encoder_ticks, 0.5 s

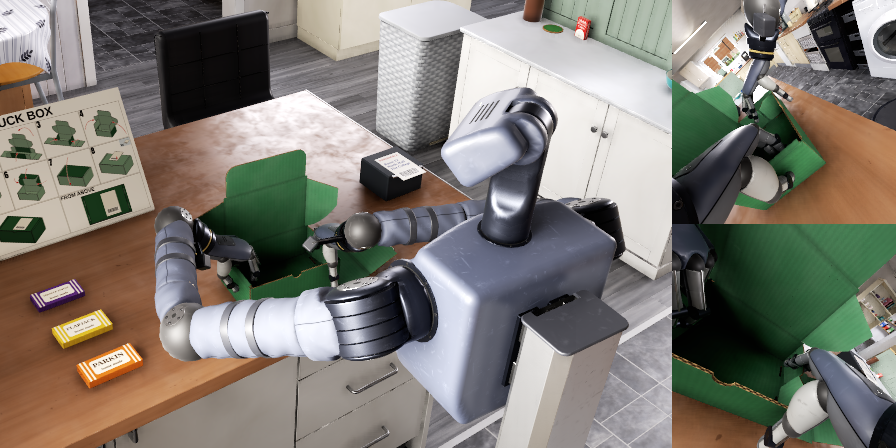R joints 58 20 -80 102 15 -90 84, 557 -28 990, 16 -2 -99, 98 -14 16, 96, tips 15 -14 122, 21 104 125, 4 109 124, -12 109 120, -28 105 101. L joints 57 33 -55 65 103 -79 -78, 579 161 991, 0 -14 -99, 11 98 -14, 10, tips 15 -35 123, 24 -61 124, 6 -60 123, -10 -44 55, -22 -42 51. Torso joints 819. Base. Camera -671 803 2129, 67 -47 -57, -54 -84 6
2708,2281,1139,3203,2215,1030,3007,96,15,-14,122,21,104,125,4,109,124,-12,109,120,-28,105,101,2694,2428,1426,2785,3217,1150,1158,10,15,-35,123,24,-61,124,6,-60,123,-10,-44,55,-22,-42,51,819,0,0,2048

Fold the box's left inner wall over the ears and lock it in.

2710,2277,1140,3193,2218,1033,3005,96,15,-14,122,21,107,123,0,110,124,-9,105,121,-28,106,101,2681,2408,1420,2737,3211,1152,1123,0,17,-46,120,23,-56,123,6,-57,123,-10,-44,55,-21,-42,51,817,0,0,2048
